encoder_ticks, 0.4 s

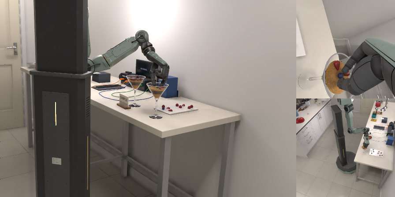R joints 63 -2 125 -34 -99 14, 159 -405 185, -33 6 -94, -11 -99 -3, 7, tips 19 38 149, 21 74 151, 8 53 89, -13 48 79. Torso joints 825. Base. Camera -1435 -651 478, 96 18 -23, 19 -98 5
2763,2031,3474,1666,927,2205,7,19,38,149,21,74,151,8,53,89,-13,48,79,825,0,0,2048

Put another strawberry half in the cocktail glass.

2762,2044,3489,1663,902,2189,7,19,38,149,21,75,151,8,53,89,-13,48,79,825,0,0,2048
